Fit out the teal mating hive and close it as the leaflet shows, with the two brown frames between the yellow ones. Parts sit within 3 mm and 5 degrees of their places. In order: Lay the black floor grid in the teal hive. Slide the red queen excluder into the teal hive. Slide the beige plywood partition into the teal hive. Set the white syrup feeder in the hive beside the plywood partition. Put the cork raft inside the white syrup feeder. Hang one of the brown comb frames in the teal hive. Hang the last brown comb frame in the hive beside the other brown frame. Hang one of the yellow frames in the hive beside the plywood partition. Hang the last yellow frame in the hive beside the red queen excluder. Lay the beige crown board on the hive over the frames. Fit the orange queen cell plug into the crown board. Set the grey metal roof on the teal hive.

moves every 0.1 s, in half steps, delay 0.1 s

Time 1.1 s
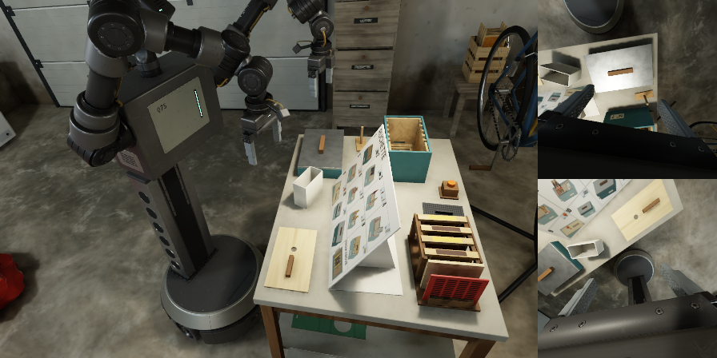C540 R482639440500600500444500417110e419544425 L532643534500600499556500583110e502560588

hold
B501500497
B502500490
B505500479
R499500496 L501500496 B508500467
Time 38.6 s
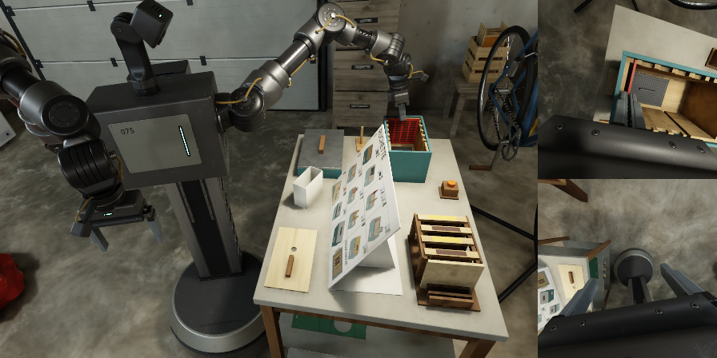C540 R410639366500600500400500492110e360544406 L609681532521598493479498402002e534587529

hold
L500500502
hold
hold
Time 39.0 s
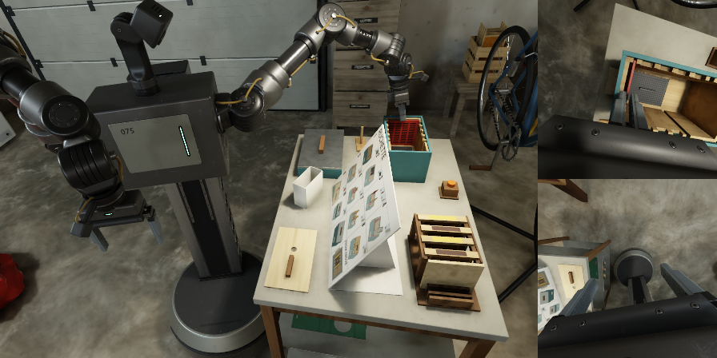C540 R410639366500600500400500492110e360544406 L609681532520598493479498402007e535587528

hold
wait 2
L500484496
L497470488500500500516
L494464462
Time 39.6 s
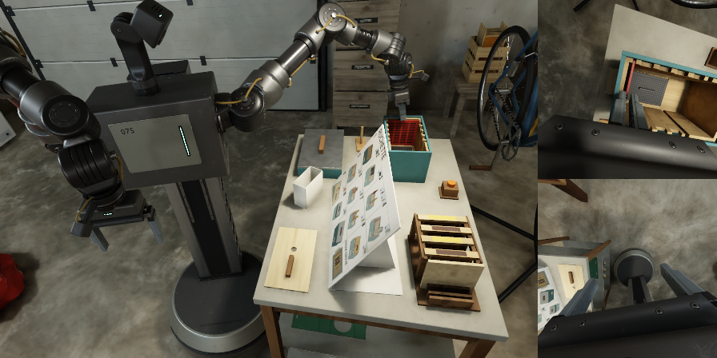C540 R410639366500600500400500492110e360544406 L609680531520598493479498402007e535586528

L490470432502500500500
L489482402502500502500e503476480
L488492386502500504500e511484475
L486500377
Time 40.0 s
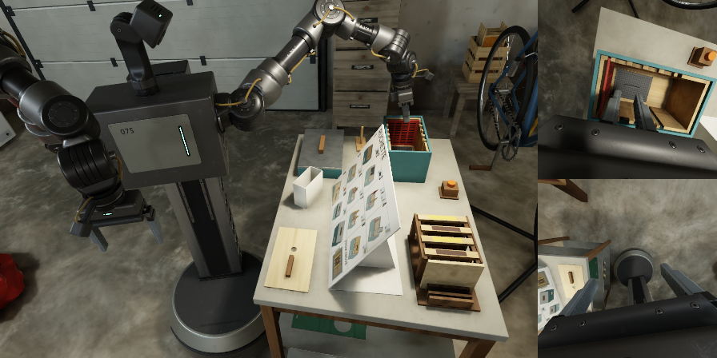C540 R410639366500600500400500492110e360544406 L607675518520598494480499402023e534580525

L486502377500500504500
L484500379500500506500
L486500379500500506500
L486500379500500506500
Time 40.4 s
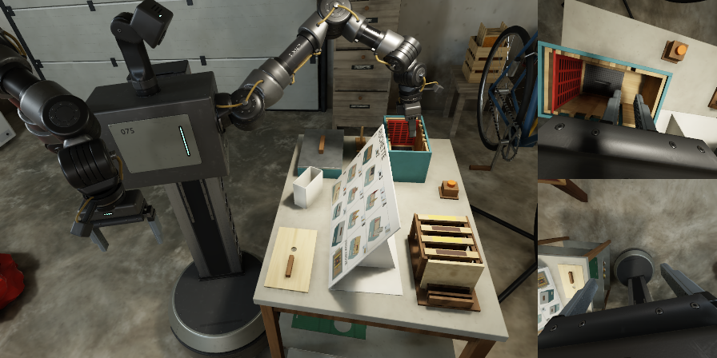C540 R410639366500600500400500492110e360544406 L604675494517598495480499402023e538579519

L486500379500500506500
L486500379502500506500
L484500381
L484500379500500504500
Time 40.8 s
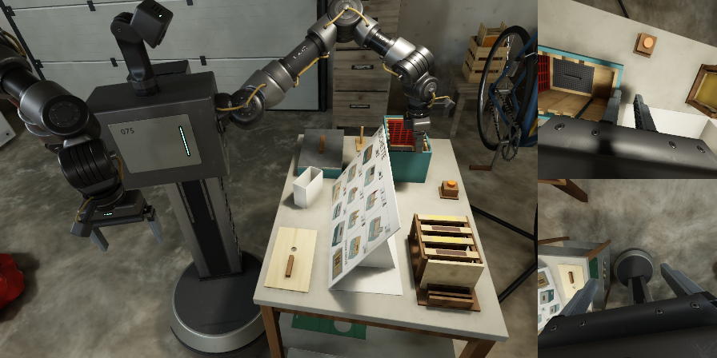C540 R410639366500600500400500492110e360544406 L602675471513599496480499402023e545578507

L484500379500500506500
L486500379500500506500
L486500379502500506500e538530420
L486500379502500506500
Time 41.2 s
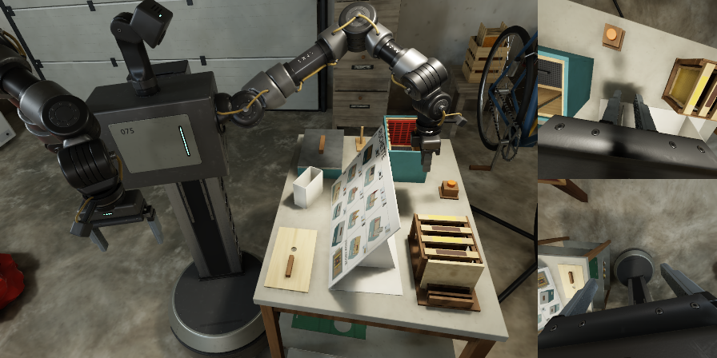C540 R410639366500600500400500492110e360544406 L599675447510599497480499402023e552581494

L486500377502500506500
L486500379500500506500
L486498383500500504500
L484498389500500504500
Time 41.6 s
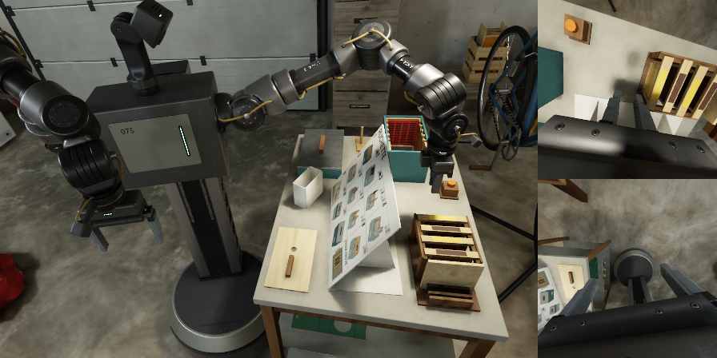C540 R410639366500600500400500492110e360543406 L597675424506600499480500402023e558587476

L484498391500500504500
L486500389500500504500
L486498381500500504500
L484500379500502504500
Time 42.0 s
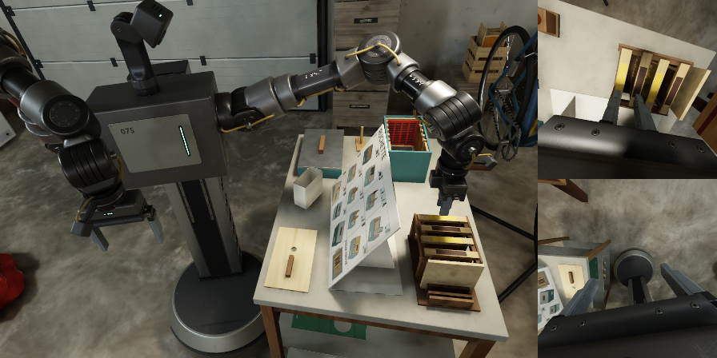C540 R410639366500600500400500492110e360543406 L595675404503600500481500402023e559588456

L484498375
L486500385498500502500
L487498395498500502500
L490500418
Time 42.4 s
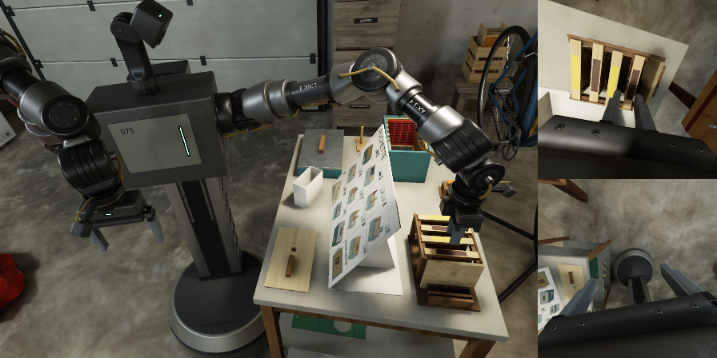C540 R410639366500600500400500492110e360543406 L592675381501600500481500402023e551588431

L493500442500502502500
L496502468
L497500486
hold
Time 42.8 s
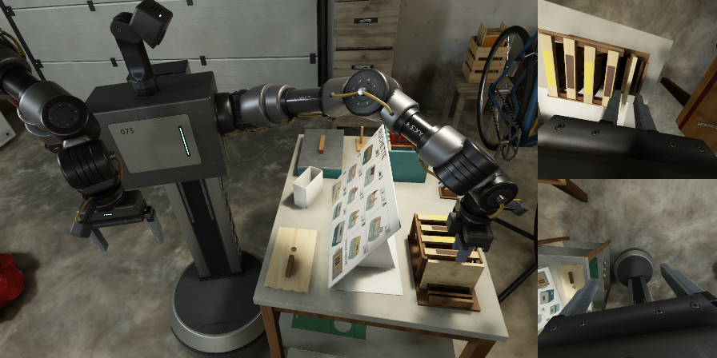C540 R410639366500600500400500492110e360544406 L591676371499600501480501402023e545592417

hold
hold
hold
L500510500
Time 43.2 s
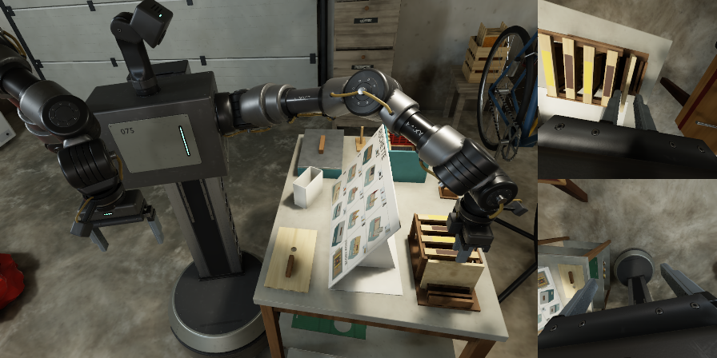C540 R410639366500600500400500492110e360544406 L591675370500600500480500402023e545592417

L500520502
L500530502
L502534502
L502534502
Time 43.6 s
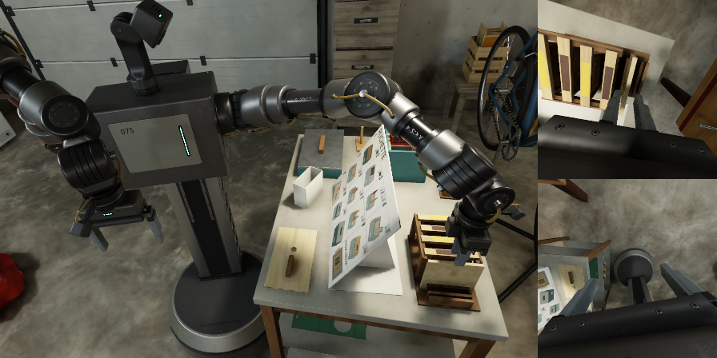C540 R410639366500600500400500492110e360544406 L591680371500600500480500402023e546594417

L500532500
L498526500
L498522500
hold
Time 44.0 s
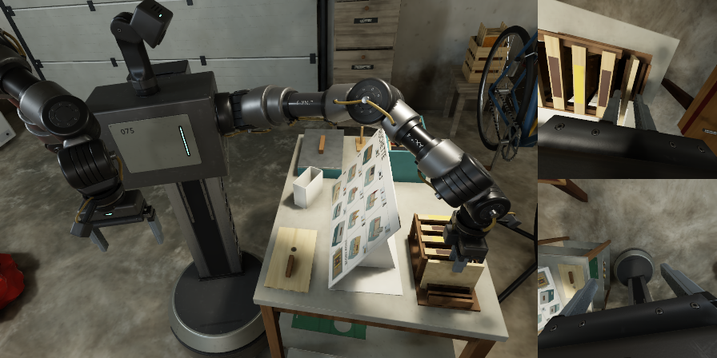C540 R410639366500600500400500492110e360544406 L591685371500600500480500402023e547597417

L500506500
L500500500
hold
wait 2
L500498500500500500477
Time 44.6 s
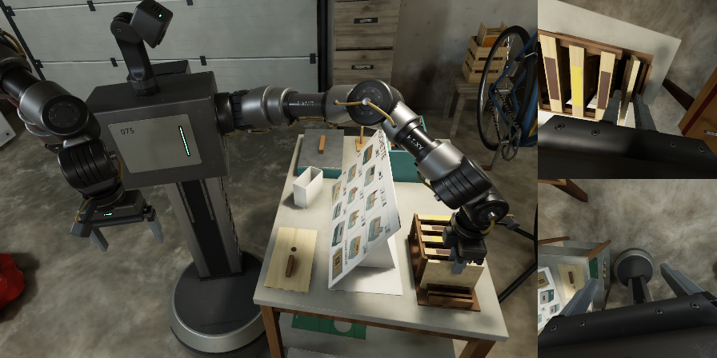C540 R410639366500600500400500492110e360544406 L591687371500600500480500402023e547598417

hold
hold
L498500500
hold
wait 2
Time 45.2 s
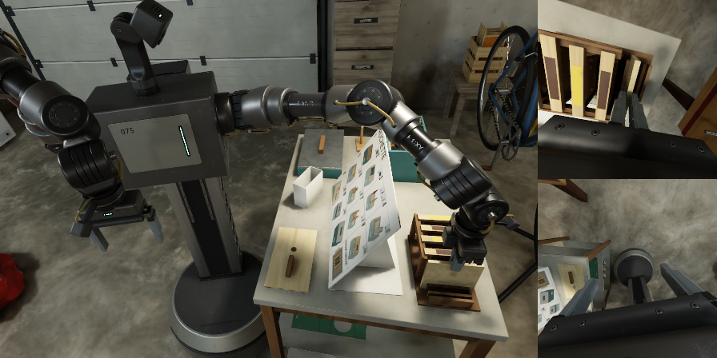C540 R410639366500600500400500492110e360544406 L591687371500600500480500402007e547598417

hold
L500496500
L500484500
L500464500
L500436500
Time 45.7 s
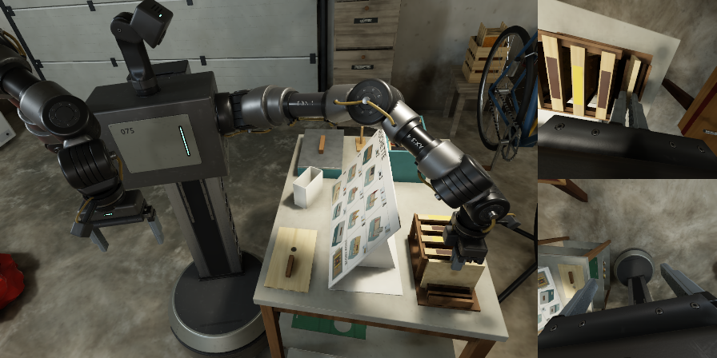C540 R410639366500600500400500492110e360544406 L591685371500600500480500402007e547598417

L498414502
L498394508
L501390518
L504402546
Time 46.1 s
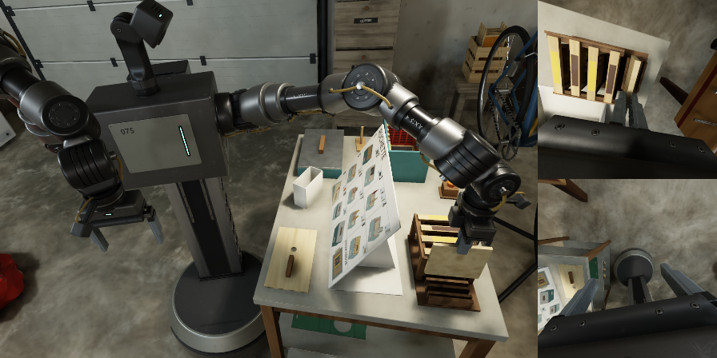C540 R410639366500600500400500492110e360544406 L591668371500600500480500402007e544589417

L508426576
L511456604
L512476618e538470616
L510490624e537478624
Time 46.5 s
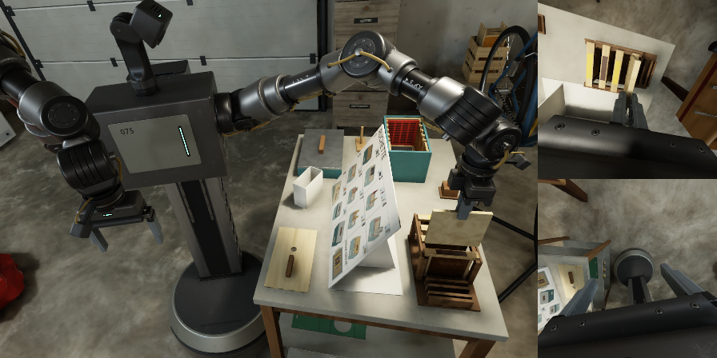C540 R410639366500600500400500492110e360544406 L592655386500600500480500402007e545578429

L510492624e528482623
L510492624e514476613
L510490622e504476608
L510490624
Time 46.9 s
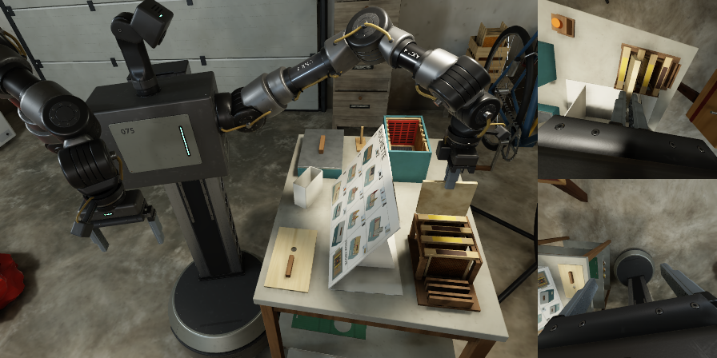C540 R410639366500600500400500492110e360544406 L594654410500600500480499402007e551574453

L510490624
L510492624e487480593
L510492622e478474583
L510490624
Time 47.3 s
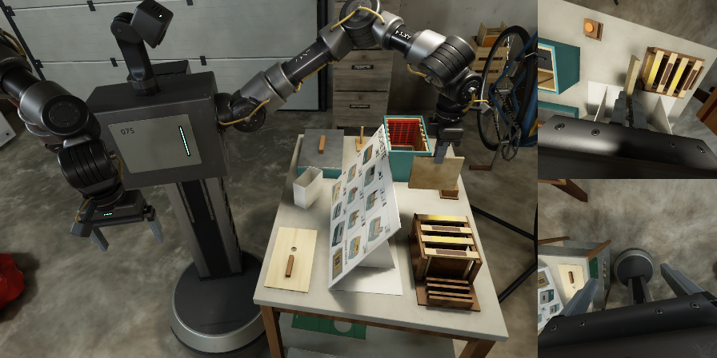C540 R410639366500600500400500492110e360544406 L596652433500600500480500402007e550570473

L510490622
L510492622
L510494624
L512496624
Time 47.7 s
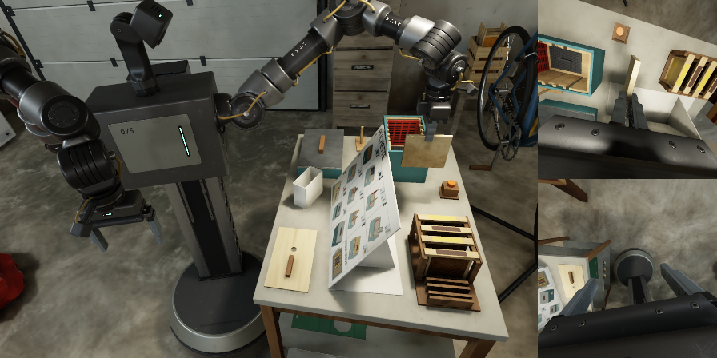C540 R410639366500600500400500492110e360544406 L598651456500600500480500402007e546567488

L512496624e479502561
L510496622
L508498618
L510502608
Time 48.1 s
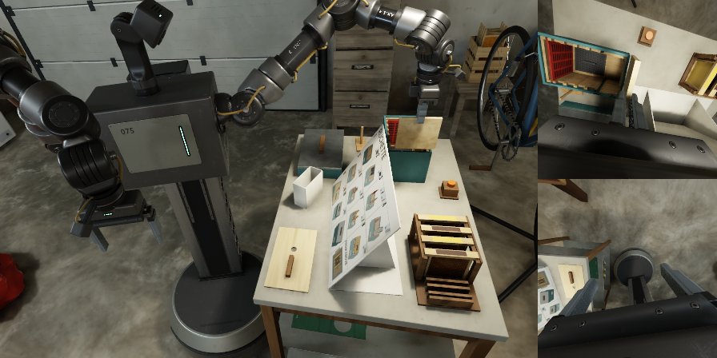C540 R410639366500600500400500492110e360544406 L600650480500600500480500402007e541567500

L509508594
L505514564500502500500
L502520536
L501516514
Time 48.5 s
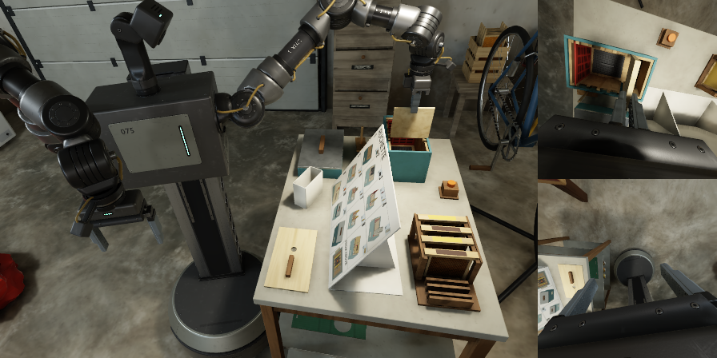C540 R410639366500600500400500492110e360544406 L601652496499600499479499402007e539568506

hold
hold
hold
hold
L498504500
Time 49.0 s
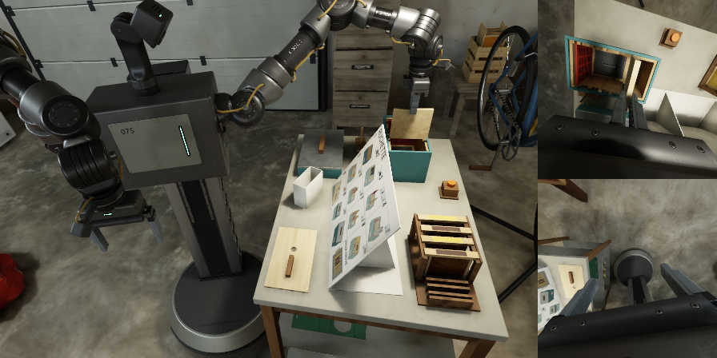C540 R410639366500600500400500492110e360544406 L602654497500600500479500402007e539569507

L498510500500498500500
L498514500
L500516500
L500516500
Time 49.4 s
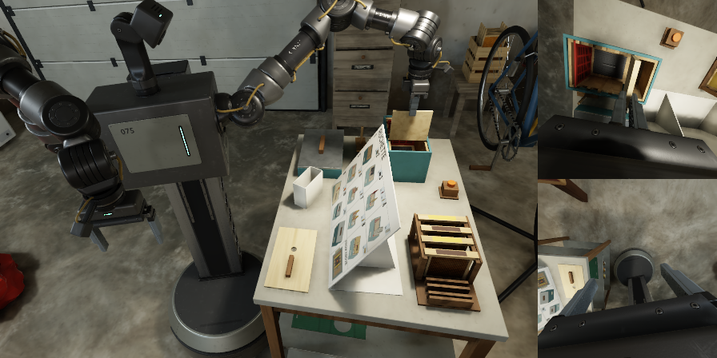C540 R410639366500600500400500492110e360544406 L601656497500600500480500402007e540570508

L500514500
hold
hold
hold
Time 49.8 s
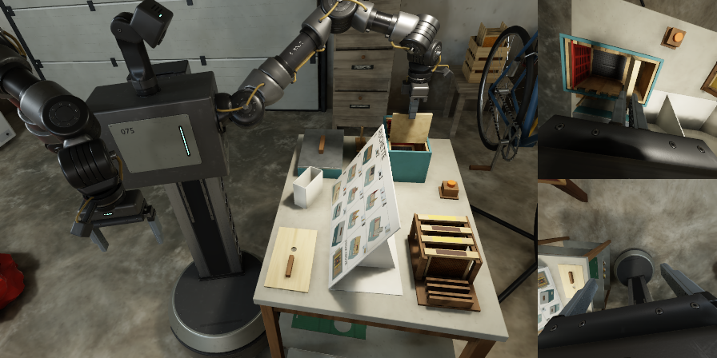C540 R410639366500600500400500492110e360544406 L602658497500600500480500402007e540572508

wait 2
L498512500
L498528500
L500548500
L500558500
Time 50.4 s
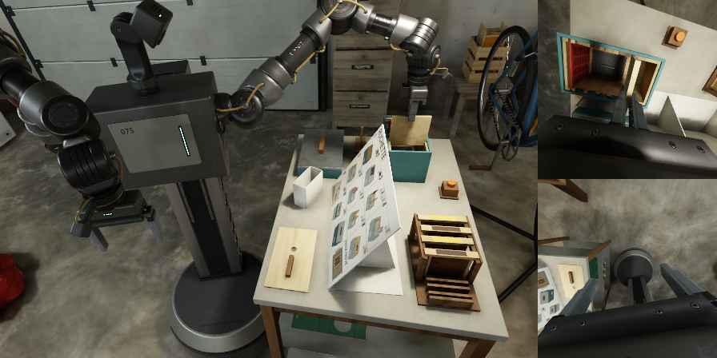C540 R410639366500600500400500492110e360544406 L601662497500600500480500402007e541573509

L500568500
L498568500
L498568500
L500562500
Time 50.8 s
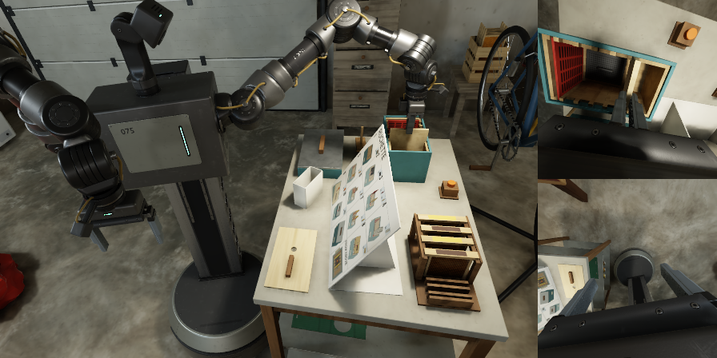C540 R410639366500600500400500492110e360544406 L601675497499600500480500402007e544580511

L500550500
L500538500
L498524500
L498518500
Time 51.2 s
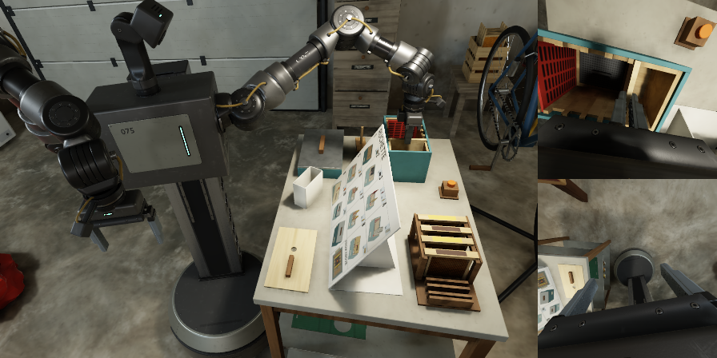C540 R410639366500600500400500492110e360544406 L602684497500600500480500402007e546586512

hold
hold
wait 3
L498500500500500500511
hold
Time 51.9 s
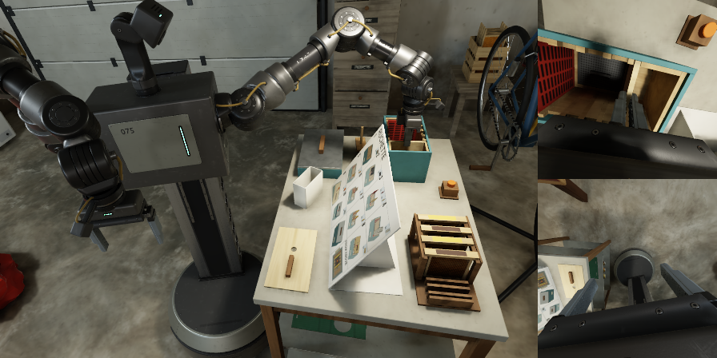C540 R410639366500600500400500492110e360544406 L601686497500600500480500402007e547587513

hold
hold
L500492500
L500480500
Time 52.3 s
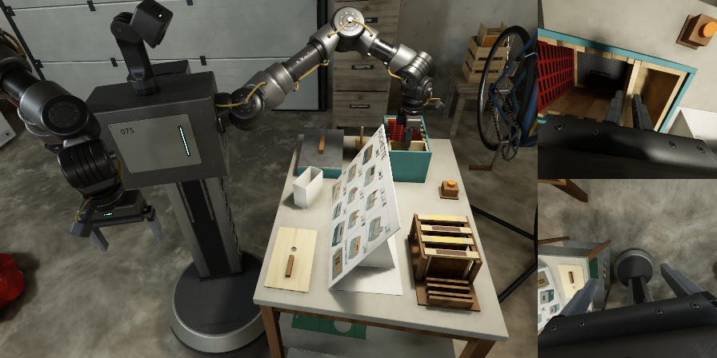C540 R410639366500600500400500492110e360544406 L601686497500600500480500402018e547587513

L500462502e492484500
L500448500
L500446500
L500456500
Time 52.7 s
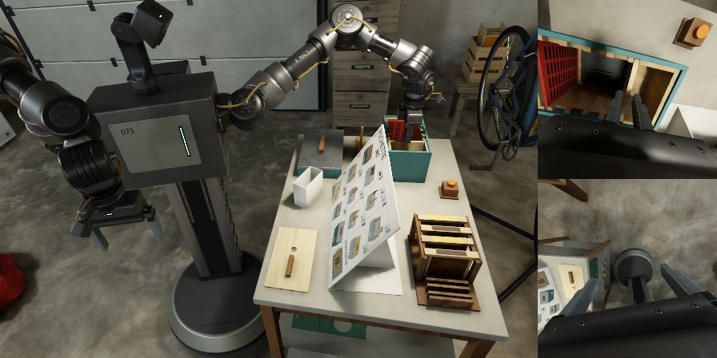C540 R410639366500600500400500492110e360544406 L601680497500600500480500402018e545584513

L498472500
hold
L500496500
hold
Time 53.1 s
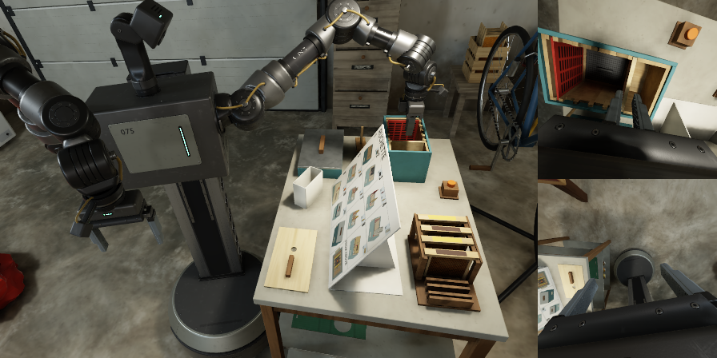C540 R410639366500600500400500492110e360544406 L601674497500600500480500402018e544580512

hold
B500500501
B500500507
B500500519
L500500502 B500500535
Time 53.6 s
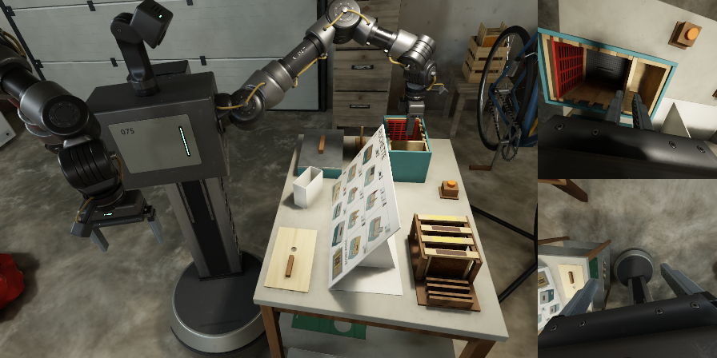C540 R411639366500600500400500492110e360544406 L601674498500600500480500402018e544581512

R502500502 L500500506 B500500549
B500500561
R504498502 B500500568
L500500502 B500500574
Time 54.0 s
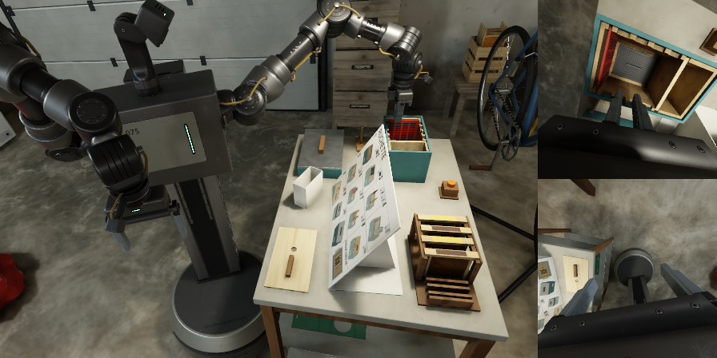C540 R425639368500600500402500479110e370544401 L597674523500600500493500400018e538580530

B500500578
L498500502 B500500579
B500500578
B500500572
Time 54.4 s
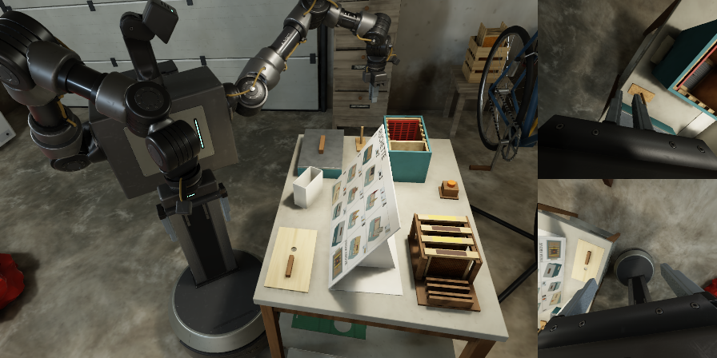C540 R449639375500600500409500459110e388544395 L583674564500600500515500401018e524581558

B500500562
B500500552
L500498496 B500500540
R496502498 L502498496 B500500526
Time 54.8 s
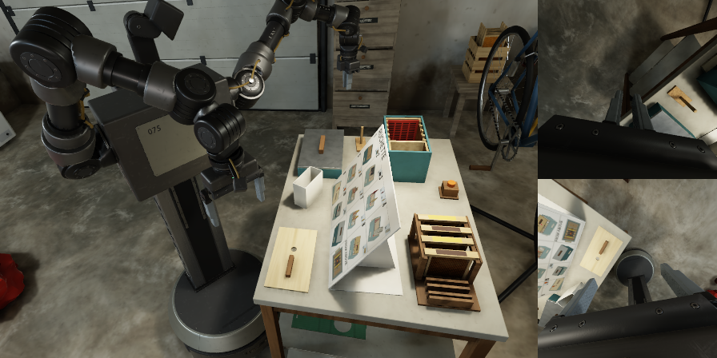C540 R468639386500600500418500443110e404544394 L565674596500600499533500405018e508581579

L502498497 B499500511
R498500496 L503498495 B490500494
L500498496 B475500479
B461501467
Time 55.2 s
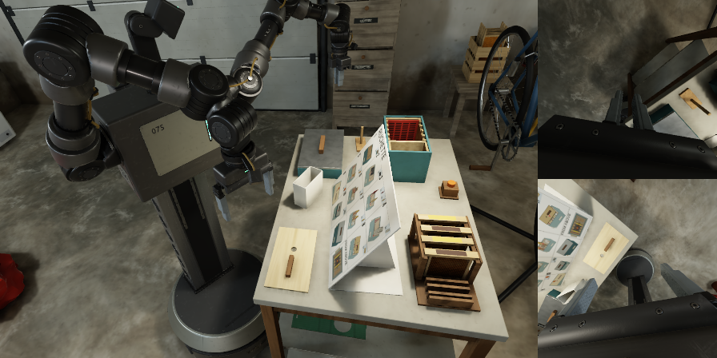C540 R471640389500600500421500439110e407544395 L560674603500600500537500407018e503580584

R488494509 L492498507 B456501463
B460501467
B473501478
L507502494
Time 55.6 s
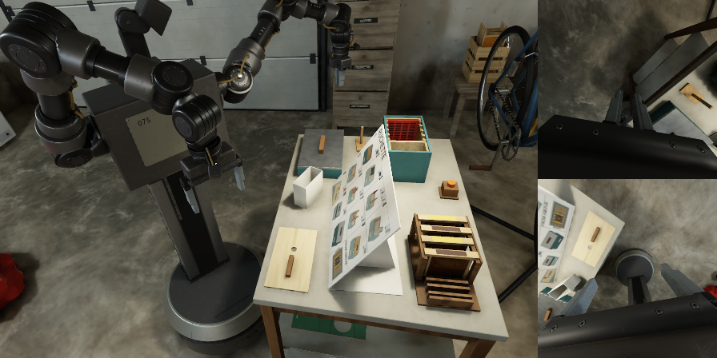C540 R451639397500600500415500447110e389544408 L560673602500600499528499404018e503580587

L508502492
R508506491
R500500500
hold
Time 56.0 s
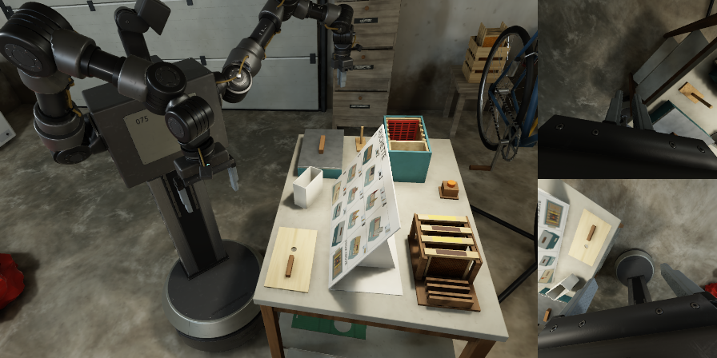C540 R450640397500600500414500448110e386544410 L562674600499600500526500403018e503581588

hold
hold
hold
hold
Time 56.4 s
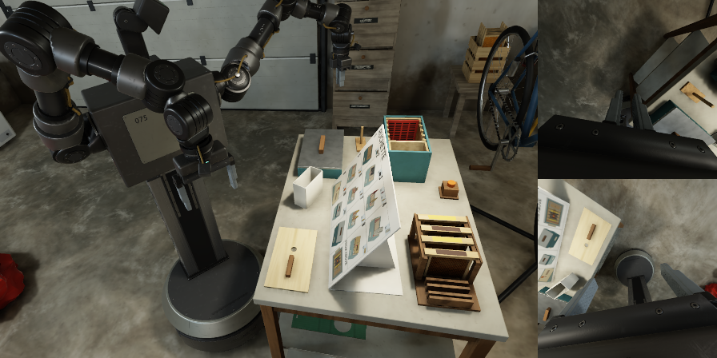C540 R449639398500600500415500448110e387544410 L561674601500600500526500404018e503580588

hold
hold
L493500486500504500496
L489500467498510499500
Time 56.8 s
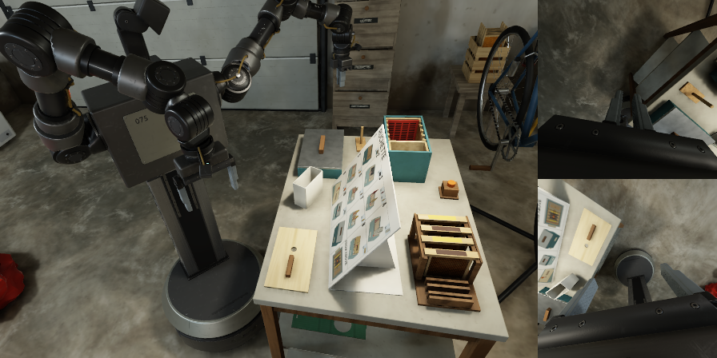C540 R450639398500600500415500448110e387544410 L561674601500600500526500403018e503580588

L478500440496522498500
L469500421497532497500
L462500402495542496500
L459502390495550498500
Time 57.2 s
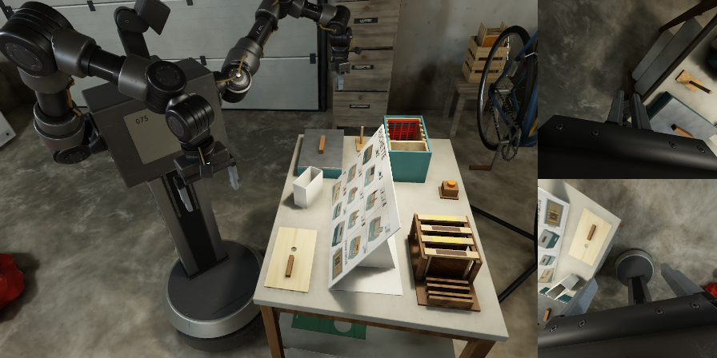C540 R450639398500600500415500448110e387544410 L558674591501600498514498401014e499578589

L457504385493556497500
L458506383493560497500
L457506385491564496500
L456506387491568496500e504504500
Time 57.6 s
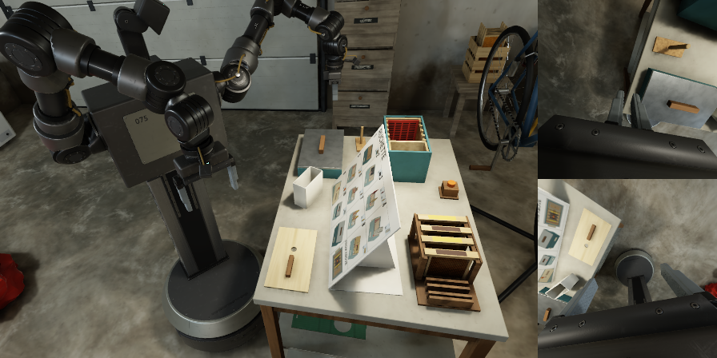C540 R450639398500600500415500448110e387544410 L550675570502600494479495402014e495575590

L456506387491570496500
L459506390491572496500
L458506392491572496500
L458506392491572496500
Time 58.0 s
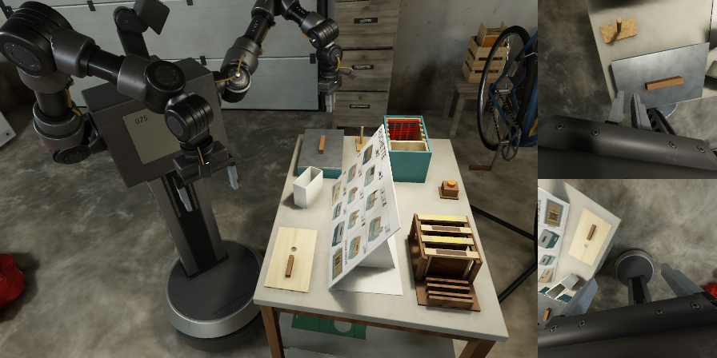C540 R450639398500600500415500448110e387544410 L542676548501599489437492422014e497576589

L459506394491570496500
L457506394491572496500
L458506392491574496500
L458506392491572496500
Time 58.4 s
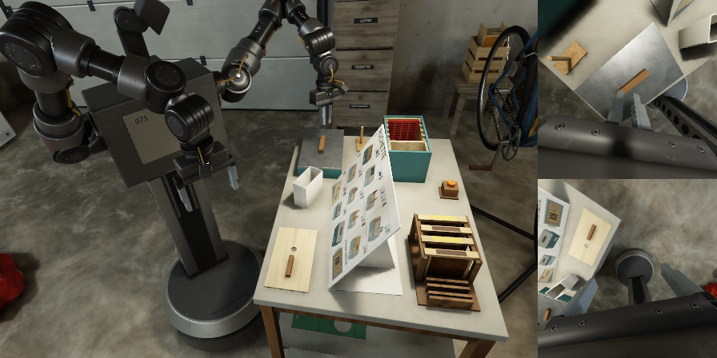C540 R450639398500600500415500448110e387544410 L534677527498599483408491461014e506578585

L457506389491572496500
L458506392491568496500
L466504413493552497500e570536446
L475504439495534498500e541484442
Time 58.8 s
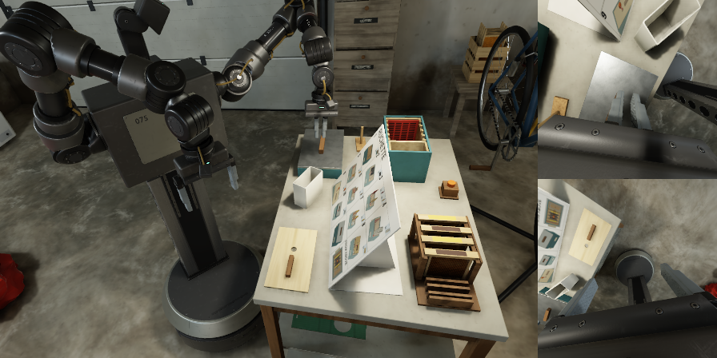C540 R450639398500600500415500448110e387544410 L526678507492598481401494508014e521585576

L482502457496524498500e515426426
L481500459496524498500e504398406
L482500457496524498500e501404398
L480500445496526498500e503412379
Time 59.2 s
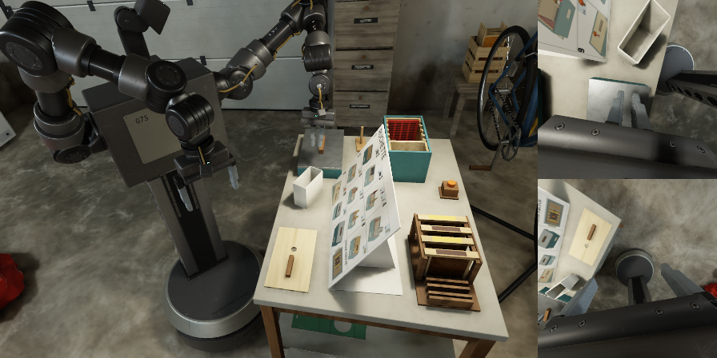C540 R450639398500600500415500448110e387544410 L522679496489597480404496529014e527577562

L475504432496532498500e510434369
L470504419495536498500e520464375
L466504415495536498500e524490392
L468502418495530498500e518498405
